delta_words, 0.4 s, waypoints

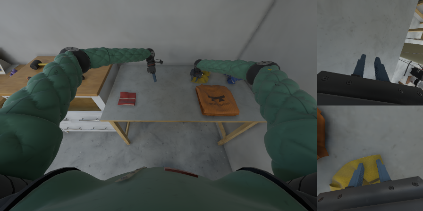R 374 737 884, 9 98 18, -90 -1 44, 33. L -31 611 732, 21 89 -41, 0 -42 -91, 24. Base. Head 0 53. Camera 1553, 0 80 60, 100 0 0

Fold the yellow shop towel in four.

R down 3 tipaway 0 close 4 L right 1 tipaway 0 B500499500 E500500
